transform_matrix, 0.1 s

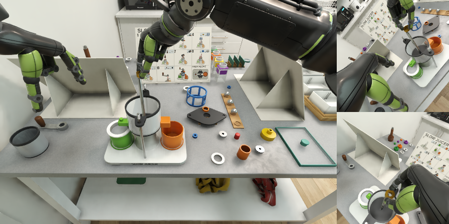R 511 74 1128, -14 37 -92, 94 34 0, 10, tips 16 28 124, 16 61 126, 7 44 67, -10 41 61, -21 40 55. L 399 227 1140, 0 0 -100, -94 34 0, 95, tips 15 9 124, 23 -98 127, 7 -104 126, -10 -40 66, -21 -39 60. Base. Head 0 41. Camera 107 2 1336, 75 0 -66, 0 -100 0
right matrix: -0.314 0.939 -0.142 0.511 0.861 0.345 0.373 0.074 0.399 -0.005 -0.917 1.128; gripper: 0.010; thumb: 0.016 0.028 0.124; index: 0.016 0.061 0.126; middle: 0.007 0.044 0.067; ring: -0.010 0.041 0.061; little: -0.021 0.040 0.055
left matrix: -0.342 -0.940 -0.004 0.399 -0.940 0.342 0.004 0.227 -0.002 0.005 -1.000 1.140; gripper: 0.095; thumb: 0.015 0.009 0.124; index: 0.023 -0.098 0.127; middle: 0.007 -0.104 0.126; ring: -0.010 -0.040 0.066; little: -0.021 -0.039 0.060
base: 0.000 0.000 0.000
head: 0.000 0.719

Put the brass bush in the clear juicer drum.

right matrix: -0.315 0.939 -0.137 0.514 0.861 0.344 0.376 0.082 0.400 0.001 -0.917 1.127; gripper: 0.001; thumb: 0.016 0.033 0.123; index: 0.017 0.056 0.124; middle: 0.006 0.044 0.068
left matrix: -0.343 -0.939 -0.003 0.399 -0.939 0.343 0.006 0.226 -0.004 0.005 -1.000 1.140; gripper: 0.096; thumb: 0.015 0.009 0.125; index: 0.024 -0.102 0.126
